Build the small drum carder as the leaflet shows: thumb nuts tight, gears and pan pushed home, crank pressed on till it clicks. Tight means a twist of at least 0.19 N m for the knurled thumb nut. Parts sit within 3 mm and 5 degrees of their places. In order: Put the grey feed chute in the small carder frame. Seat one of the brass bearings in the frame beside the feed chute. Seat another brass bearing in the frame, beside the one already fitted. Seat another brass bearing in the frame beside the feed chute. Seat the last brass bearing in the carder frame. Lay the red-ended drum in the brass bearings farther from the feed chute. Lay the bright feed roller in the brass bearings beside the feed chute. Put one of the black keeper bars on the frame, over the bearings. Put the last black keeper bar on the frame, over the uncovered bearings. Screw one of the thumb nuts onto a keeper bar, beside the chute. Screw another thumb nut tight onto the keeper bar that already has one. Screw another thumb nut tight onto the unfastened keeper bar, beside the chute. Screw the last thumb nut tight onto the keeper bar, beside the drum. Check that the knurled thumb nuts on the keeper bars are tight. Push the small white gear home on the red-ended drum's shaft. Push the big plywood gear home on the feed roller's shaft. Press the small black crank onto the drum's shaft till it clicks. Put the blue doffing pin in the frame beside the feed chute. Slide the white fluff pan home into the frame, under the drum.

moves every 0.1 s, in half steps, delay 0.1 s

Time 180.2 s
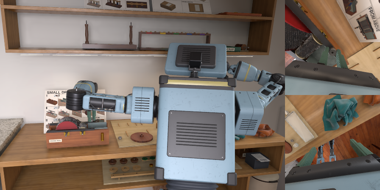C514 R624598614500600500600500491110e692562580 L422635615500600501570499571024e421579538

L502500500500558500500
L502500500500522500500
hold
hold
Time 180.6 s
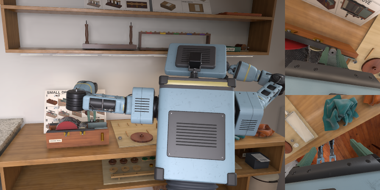C514 R624598614500600501600500491110e692562581 L422635615500600501595500533024e421580538

L502500500500498500514
L502500500500498500506
hold
hold
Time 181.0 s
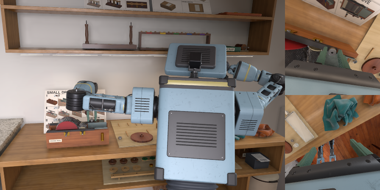C514 R624598614500600500600500491110e692562581 L422635615500600501595500533036e421580538

L498500500500492500500
L498500500500454500500
L500500500500414498500
L500498500502396498500
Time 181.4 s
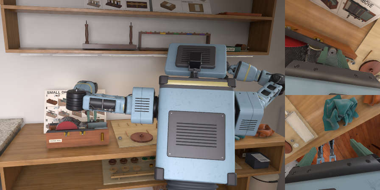C514 R624598614500600500600500491110e692562581 L422635615500600501592500539030e421580538

L500498500500394500500
L500500500500394500500e500502502
L500502500500392500500
L500500500500392498500
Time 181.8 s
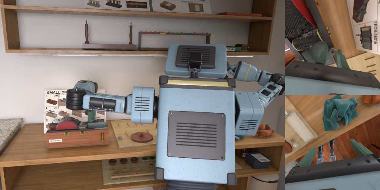C514 R624598614500600500600500491110e692562581 L422634615500600502529499596030e421579538

L500500500500394498500
L500500500500394500500e500502502
L500500500500392500500
L500500500500392498500
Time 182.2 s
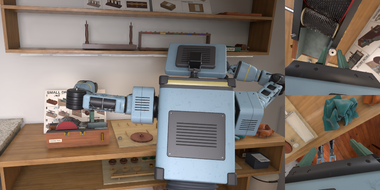C514 R624598614500600500600500491110e692562581 L422634615499600501450499587030e421579538

L500500498500394498500
L500500500500392500500e500504502
L500500500500392500500
L500500500500392498500
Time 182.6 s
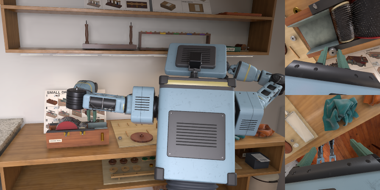C514 R624598614500600500600500491110e692562581 L422634615499600501403499523030e421579538

L500500500500394498500
L500500500500394500500
L500500500500394500500e500502502
L500500500500392500500
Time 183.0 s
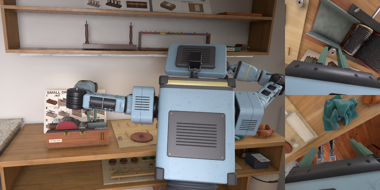C514 R624598614500600500600500491110e692562581 L422634615500600501411500454030e421578538

L500500500500392498500
L500500500500394498500
L500500500500394500500e500500500
L500500500502392500500
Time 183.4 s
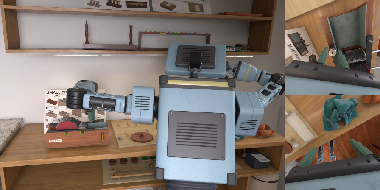C514 R624598614500600500600500491110e692562581 L422634615500600501483501402030e421578538

L500500500502400500500
L500500500500438500500
L500500500500478500500
hold
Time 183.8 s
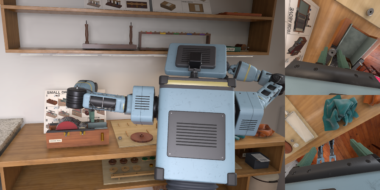C514 R624598614500600500600500491110e692562581 L422634615500600501547501412030e421577538

L500500500500500500489
hold
hold
hold
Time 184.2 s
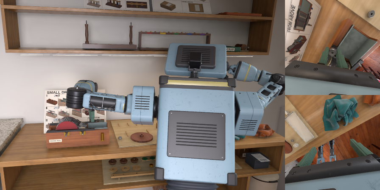C514 R624598614500600500600500491110e692562581 L422634615500600501549501413024e421577538

L500500498500508500500
L500500498500544500500e498510498
L500500498500582500500
L500500500498598500500
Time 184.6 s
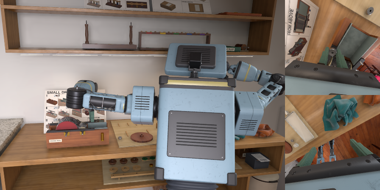C514 R624598614500600500600500491110e692562581 L422634615500600501536501407024e421578538

L500500500498602500500
L500500500500602502500
L500500500500602502500
L500500500500602500500
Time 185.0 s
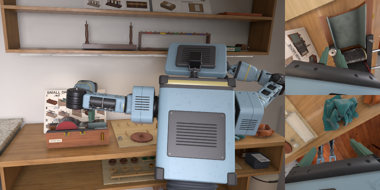C514 R624598614500600500600500491110e692562581 L422634615500600501462501407024e421578538

L500500500500602500500e500506500
L500500500500602500500
L500500500500602502500
L500500500500602502500
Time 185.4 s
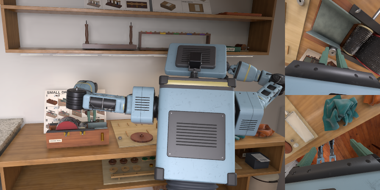C514 R624598614500600500600500491110e692562581 L422635615500600501408500460024e421579538

L502500500500602502500
L502500500500604502500e500506502
L502500500500602500500
L502500500500602500500
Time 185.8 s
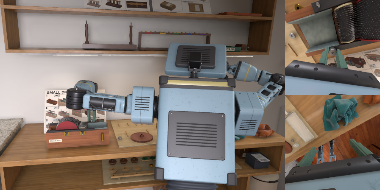C514 R624598614500600500600500491110e692562581 L422635615499600501407499536024e421579538

L502500500500602502500
L502500500500602502500
L502500500500602500500e498510498
L502500500500604500500
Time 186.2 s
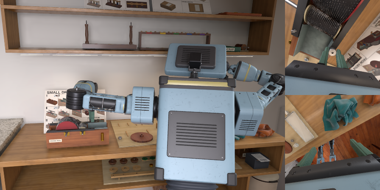C514 R624598614500600501600500491110e692562581 L422635615499600502458498591024e421579538

L502500500500598500490
L502500500500576502500
L502500500500554502500
L502500500500544500500
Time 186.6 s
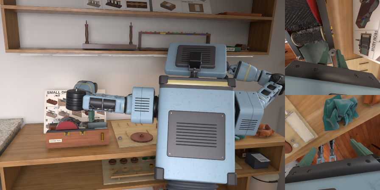C514 R624598614500600500600500491110e692562581 L422635615500600502526498597024e421580538

L502500500500538500500
L502500500500524500500
L502500500500510500500
hold
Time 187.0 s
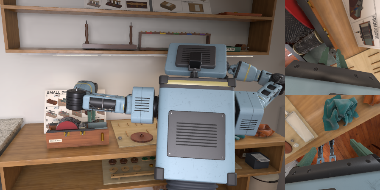C514 R624598614500600500600500491110e692562581 L422635615499600502550499586024e421579538

hold
L500500500500510500500
L500500500500520500500
L500500500500524500500
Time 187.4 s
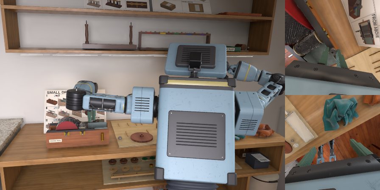C514 R624598614500600500600500491110e692562581 L422635615499600501554499584024e421579538

L500500500500522500500
L500500500500514500500
hold
hold
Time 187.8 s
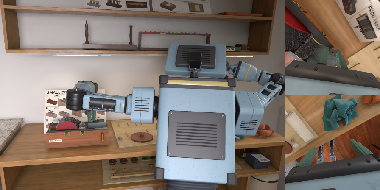C514 R624598614500600500600500491110e692562581 L422635615500600501565499576024e421579538

L500500500500510500500
L500500500500522500500
L500500500500526500500
L500500502500524500500
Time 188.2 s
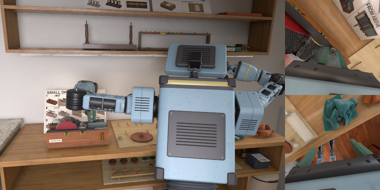C514 R624598614500600500600500491110e692562581 L422635615500600501571499570024e421579538

L500500502500524500500
L500500500500524500500
L502500500500514500500
L500500500500504500500
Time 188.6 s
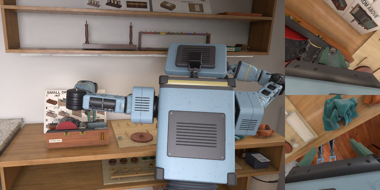C514 R624598614500600500600500491110e692562581 L422635615500600501583500555023e421579538

hold
hold
L500500500500512500500e500508502
L500500500500522500500
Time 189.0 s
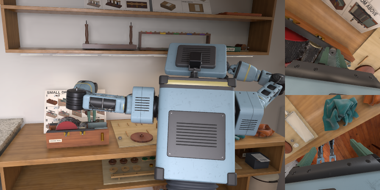C514 R624598614500600500600500491110e692562581 L422635615500600501584500554023e421579538

L502500500500526500500
L502500500500528500500
L500500500500528500500
L500500500500526500500
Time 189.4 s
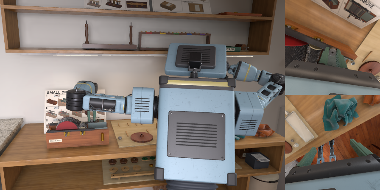C514 R624598614500600501600500491110e692562581 L422635615500600501592500538023e421580538

L500500500500516500500
hold
hold
L502500502500502500515
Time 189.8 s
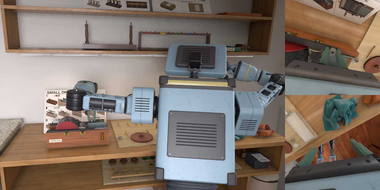C514 R624598614500600500600500491110e692562581 L422635615500600501596500528023e421580538

L502500502500502500507
L500500500
hold
L500500500500494500500
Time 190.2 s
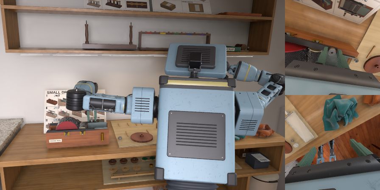C514 R624598614500600500600500491110e692562581 L422635615500600501596500527030e421580538

L500500500500460500500
L500500500500424498500
L500500500500410498500
L500500500500414500500e500502502
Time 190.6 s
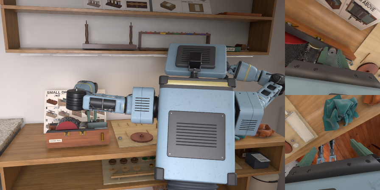C514 R624598614500600500600500491110e692562581 L422635615500600501584499554030e421579538

L500500500500444500500
L500500500
hold
L500500500500500500489
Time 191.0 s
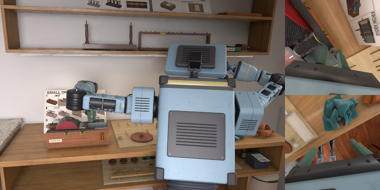C514 R624598614500600500600500491110e692562581 L422635615500600501555499583030e421580538

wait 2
L500500500
hold
L500500500500502500500
L500500500500504500500
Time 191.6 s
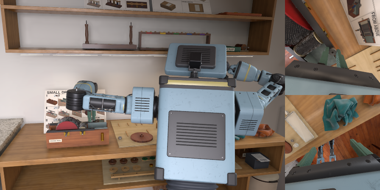C514 R624598614500600500600500491110e692562581 L422635615500600501555499584024e421580538

hold
hold
L500500500500514500490
L500500500500526500500
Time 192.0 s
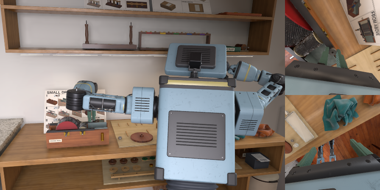C514 R624598614500600500600500491110e692562581 L422635615500600501556499583024e421580538

L500500500500530500500
L500500500500526500500
L500500500500516500500
hold
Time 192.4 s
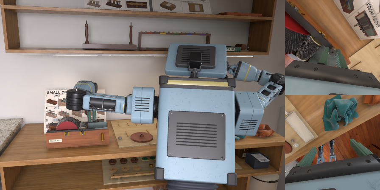C514 R624598614500600500600500491110e692562581 L422635615500600501569499572024e421579538

hold
L500500500500514500500
L500500500500526500500
L500500500500530500500
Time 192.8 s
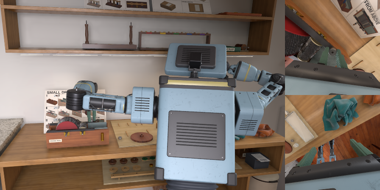C514 R624598614500600500600500491110e692562581 L422635615500600501575499566024e421579538

L500500500500528500500
L500500500500516500500
L500500500502506500500
hold
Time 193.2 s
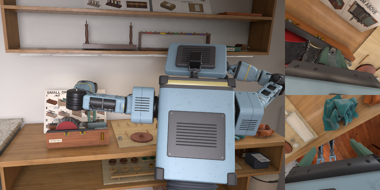C514 R624598614500600500600500491110e692562581 L422635615500600501586499551024e421579538

L500500500500500500500
hold
L500500500500502500500
L500500500500512500500
L500500500500524500500
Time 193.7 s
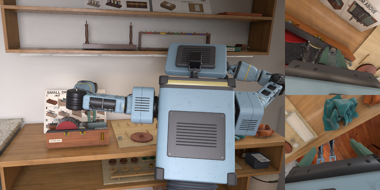C514 R624598614500600500600500491110e692562581 L422635615500600502587499550023e421579538

L500500500500528500500
L500500500500530500500e499508504
L502500500500532500500
L500500500500530500500
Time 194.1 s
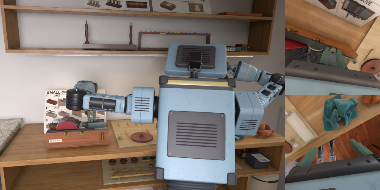C514 R624598614500600500600500491110e692562581 L422635615500600501595499532023e421580538

L500500500500520500500
hold
hold
L502500502500500500515
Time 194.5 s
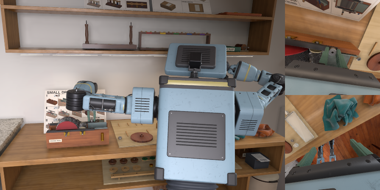C514 R624598614500600500600500491110e692562581 L422635615500600501598500519024e421580538

L502500502500500500507
L500500500
hold
L500500500500494500500
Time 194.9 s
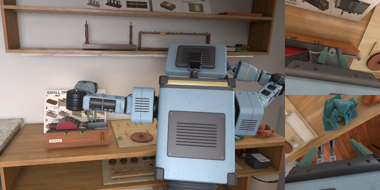C514 R624598614500600500600500491110e692562581 L422635615500600501598500519031e421580538

L500500500500462500500
L500500500500426500500
L500500500500408500500
L500500500500412500500
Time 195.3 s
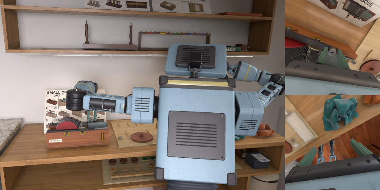C514 R624598614500600500600500491110e692562581 L422635615500600501593500538031e421580538

L500500500500446500500
hold
hold
L500500500500500500489
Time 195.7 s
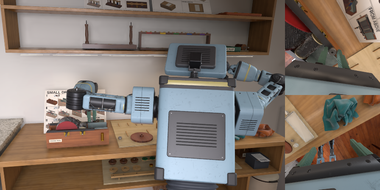C514 R624598614500600500600500491110e692562581 L422635615499600501562499578031e421579538

hold
L500500500
hold
L500500500500502500495
hold
L500500500500504500500
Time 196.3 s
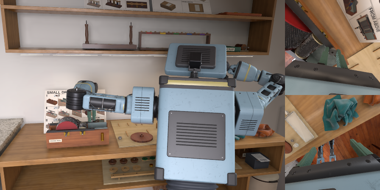C514 R624598614500600500600500491110e692562581 L422635615499600501562499578024e421579538

hold
hold
L500500500500514500490e500506502
L500500500500526500500
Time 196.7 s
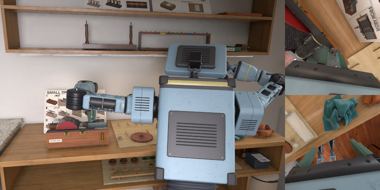C514 R624598614500600500600500491110e692562581 L422635615499600501564499577024e421579538

L500500500500530500500
L500500500500528500500
L500500500500518500500
hold
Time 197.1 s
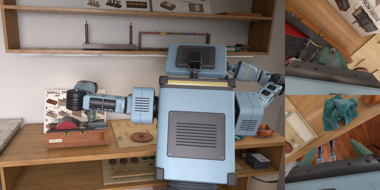C514 R624598614500600501600500491110e692562581 L422635615500600501578500562024e421580538

hold
L500500500500512500500
L500500500500522500500
L500500500500524500500
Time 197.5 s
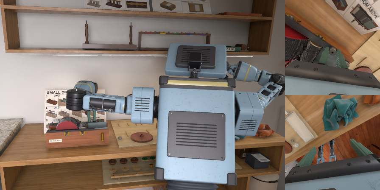C514 R624598614500600500600500491110e692562581 L422635615500600501583500556024e421580538

L500500500500524500500
L500500500500526500500
L500500500500524500500
L500500500500514500500
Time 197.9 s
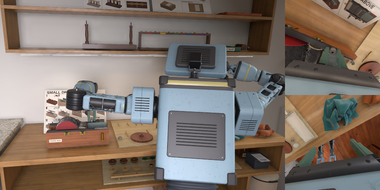C514 R624598614500600500600500491110e692562581 L422635615500600501592500539023e421579538

hold
hold
L502500500500500500514
L502500500500500500508
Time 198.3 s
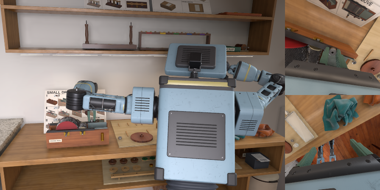C514 R624598614500600500600500491110e692562581 L422635615500600501593500536023e421579538

hold
hold
L500500500500496500500
L500500500500470500500
